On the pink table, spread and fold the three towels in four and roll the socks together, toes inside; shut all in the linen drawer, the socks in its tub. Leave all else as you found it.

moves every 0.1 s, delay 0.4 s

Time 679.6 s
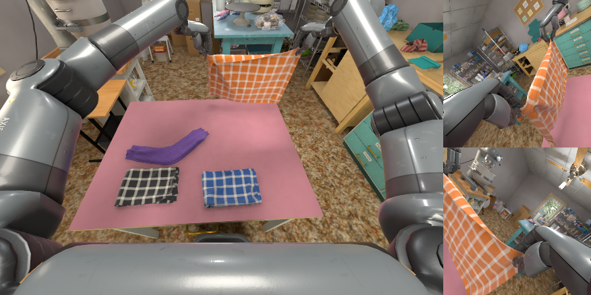C554 R576563424487595527461470587000t516547620i524556624m506556624r487550621e589548305 L481563420516597520435526428000t516450620i524442625m506449623r487450621e423537313 E500554

hold
hold
hold
hold
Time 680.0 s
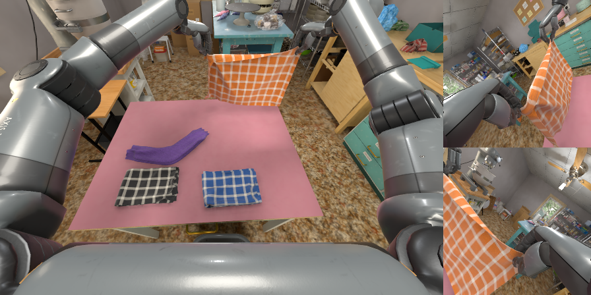C554 R576563424487595528461469587000t516547620i524556624m506556624r487550621e589548305 L481563420516597520435526428000t516450620i524442625m506449623r487450621e423537313 E500554

hold
hold
hold
R499499500 L497500500500498500500
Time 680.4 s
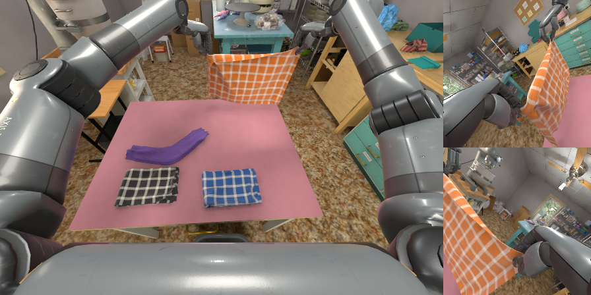C554 R576563424487595528461469587000t516547620i524556624m506556624r487550621e590548305 L481563420516597520435526428000t516450620i524442625m506449623r487450621e423537313 E500554

R496498500500501501500 L495500500500496499500
R493498501 L493500500501495499500
R492498501501502501500 L491501500501493498500
R490498501501502501500 L490503500500491498500e487498495
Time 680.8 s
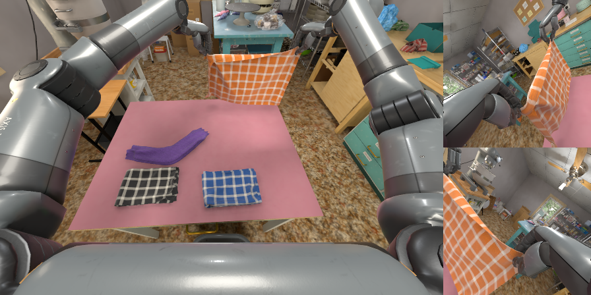C554 R576563424487595528461469587000t516547620i524556624m506556624r487550621e589548305 L481563420515597520435526428000t516450620i524442625m506449623r487450621e422537313 E500554

R490498501501502501500 L490503500500491498500
R491498502501502501500 L491503500501491498500
R491499501501502501500 L491505500501490498500
R491499501501502501500 L492505500501490498500
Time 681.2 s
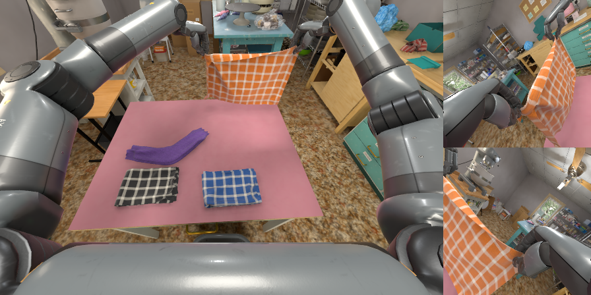C554 R573562425487595529464468588000t516547620i524556624m506556624r487550621e590549305 L477563420516596523443527422000t516450620i524442625m506449623r487450621e417537311 E500554

R492500501 L492506500500490498500
R492500501500501501500 L493507500500490499500
R493501501501502501500 L494508500501490499500
R493501501501502501500 L495510500502490499500
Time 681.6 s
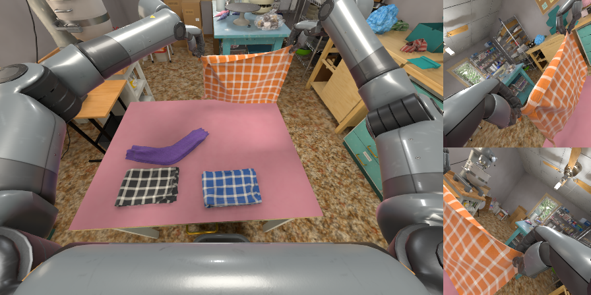C554 R568562425486594530467467588000t516547620i524556624m506556624r487550621e589550305 L473565421515595526457530415000t517450620i524442625m506449623r487450621e413538309 E500554

R494502500 L495512500502490500500
R494503500501501500500 L496515500502490500500
R496504500501502500500 L499517499502490500500
R503503499501502501500 L505517497501492500500e502508501
